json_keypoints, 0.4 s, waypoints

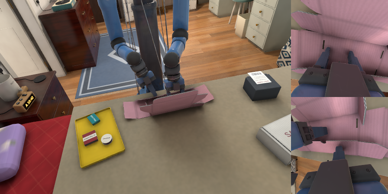R 467 -51 51, 40 34 -85, 22 -94 -27, 0. L 533 55 33, 30 1 -95, 5 -100 0, 60. Base. Camera 1227 -103 716, -75 0 -66, 12 98 -14
{"right": {"points": [418.9, -92.4, 153.1, 464.7, -42.0, 53.8, 469.2, -60.7, 48.4]}, "left": {"points": [497.1, 53.5, 147.7, 534.9, 14.8, 33.4, 531.1, 94.8, 33.1]}, "base": [0.0, 0.0, 0.000]}

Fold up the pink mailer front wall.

{"right": {"points": [429.8, -90.7, 150.2, 476.3, -40.1, 51.3, 480.9, -59.2, 45.8]}, "left": {"points": [498.6, 56.1, 128.1, 534.4, 16.7, 13.3, 530.7, 97.0, 12.7]}, "base": [-0.2, 0.0, 0.000]}
